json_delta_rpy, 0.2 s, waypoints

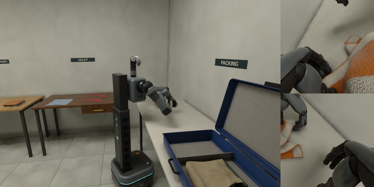R 523 -77 84, 1 3 -100, 99 -14 0, 45, tips 16 16 124, 26 77 125, 6 78 125, -15 78 121. L 670 92 17, 0 2 -100, -28 96 2, 34, tips 17 -22 123, 26 -73 124, 6 -73 125, -15 -71 121. Base. Camera -736 -1498 723, 48 84 -25, 86 -50 -2

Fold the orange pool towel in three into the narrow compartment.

{"right": {"position": {"x": 0.7, "y": 0.0, "z": -0.4}, "thumb": {"thumb_x": 0.1, "thumb_y": 0.1, "thumb_z": 0.0}, "index": {"index_x": -0.1, "index_y": -0.3, "index_z": 0.0}, "middle": {"middle_x": 0.0, "middle_y": 0.1, "middle_z": 0.0}, "ring": {"ring_x": 0.1, "ring_y": 0.2, "ring_z": 0.0}}, "left": {"position": {"x": -0.5, "y": 1.9, "z": -3.2}, "rotation": {"roll": -0.3, "pitch": 0.1, "yaw": 0.0}, "grip": 0.07, "thumb": {"thumb_x": 2.5, "thumb_y": -25.0, "thumb_z": -7.0}, "index": {"index_x": -1.0, "index_y": 13.7, "index_z": -3.1}, "middle": {"middle_x": 0.0, "middle_y": 8.0, "middle_z": -2.6}, "ring": {"ring_x": -0.1, "ring_y": 3.2, "ring_z": 0.0}}}
